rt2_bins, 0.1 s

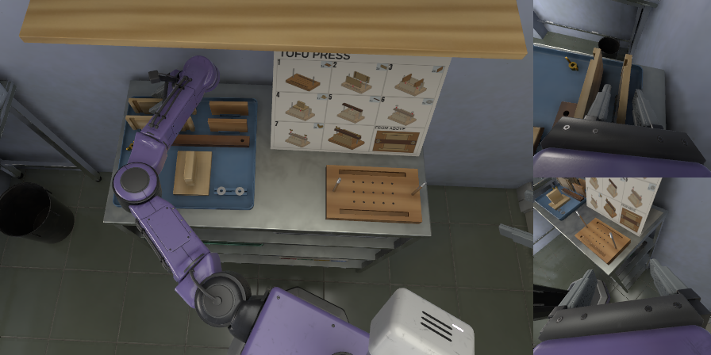R 506 -238 208, 22 73 -64, 96 -29 0, 94. L 452 691 59, -30 66 -69, 91 42 0, 40. Base. Camera 64 145 1048, 31 16 -94, 44 -90 -1

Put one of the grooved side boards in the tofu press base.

0 128 128 128 128 128 128 0 128 128 128 128 128 128 255 128 128 128
